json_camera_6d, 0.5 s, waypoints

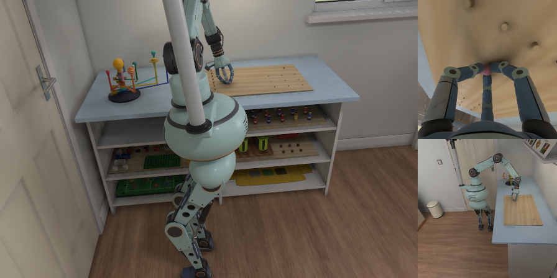R 102 -314 1825, 32 85 41, 1 -43 90, 15, tips 0 -16 145, 13 8 146, -13 7 146. Base. Camera 1536, -5 -84 -54
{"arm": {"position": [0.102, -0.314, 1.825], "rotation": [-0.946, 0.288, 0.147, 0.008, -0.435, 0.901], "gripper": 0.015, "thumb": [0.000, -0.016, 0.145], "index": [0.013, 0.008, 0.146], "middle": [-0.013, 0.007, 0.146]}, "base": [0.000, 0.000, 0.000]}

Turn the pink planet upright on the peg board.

{"arm": {"position": [0.102, -0.322, 1.819], "rotation": [-0.983, 0.164, 0.083, -0.008, -0.492, 0.871], "gripper": 0.000, "thumb": [0.000, -0.007, 0.142], "index": [0.001, 0.001, 0.139], "middle": [0.000, 0.000, 0.139]}, "base": [0.000, 0.000, 0.000]}
